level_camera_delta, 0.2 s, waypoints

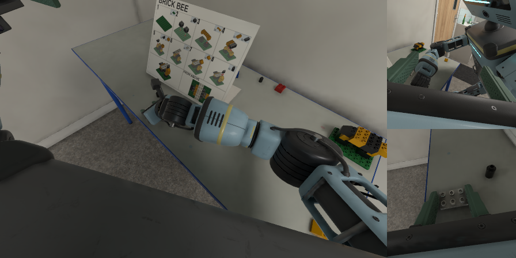R -173 432 373, -62 56 55, 66 -1 75, 47. L -251 80 240, 92 7 -39, -39 0 -92, 110. Base. Camera 450, 0 84 54, 100 0 0

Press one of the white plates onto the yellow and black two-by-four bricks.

R500460500500500500490 L500500500 B500500500
